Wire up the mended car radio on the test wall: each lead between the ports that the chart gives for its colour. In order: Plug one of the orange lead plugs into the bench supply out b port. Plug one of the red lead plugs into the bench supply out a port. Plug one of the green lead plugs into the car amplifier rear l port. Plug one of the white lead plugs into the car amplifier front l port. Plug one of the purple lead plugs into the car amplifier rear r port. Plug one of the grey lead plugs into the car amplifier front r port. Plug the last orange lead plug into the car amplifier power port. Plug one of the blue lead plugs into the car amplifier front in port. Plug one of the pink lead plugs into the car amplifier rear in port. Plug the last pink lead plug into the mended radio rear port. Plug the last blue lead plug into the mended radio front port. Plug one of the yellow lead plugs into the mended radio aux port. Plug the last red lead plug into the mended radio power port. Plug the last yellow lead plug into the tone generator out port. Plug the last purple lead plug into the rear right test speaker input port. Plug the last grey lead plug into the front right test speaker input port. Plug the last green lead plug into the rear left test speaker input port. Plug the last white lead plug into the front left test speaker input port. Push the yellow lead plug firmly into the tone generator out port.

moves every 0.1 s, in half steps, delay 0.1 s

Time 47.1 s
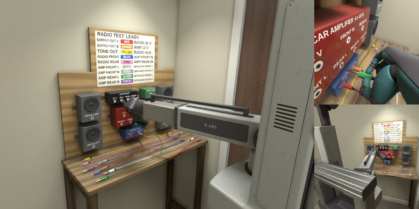C514 R472606542466587536571499570000t516536605i520557603m507532569r492528563l483531556e491565486

Rt505521485i504483487m500499498r500500498l500500499
Rt504516489i503486491
Rt503515490i503487492m500500499
Rm500501501r499500500l501500501
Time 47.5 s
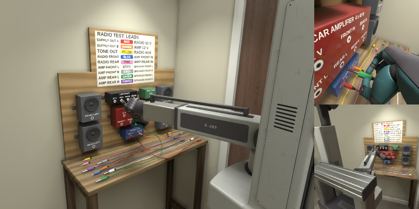C514 R472607542466587536571499570000t516536605i519557603m507532568r492528562l483531555e491565486

hold
hold
hold
hold
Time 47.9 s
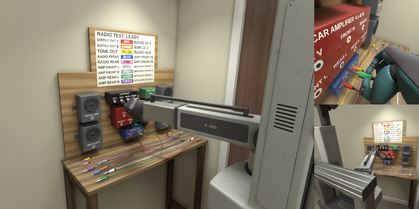C514 R472607542466587536571499570000t516536605i519557603m507532569r492528563l483531555e491565486

R500498506498502500500
R495496512498504502500
R491494516498506502500
R491496516
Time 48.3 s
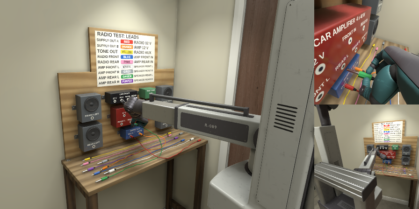C514 R471606543467587536573500568000t516536605i519557603m507532569r492528563l483531555e489564489

R493498512500502500500
R496498508
hold
hold
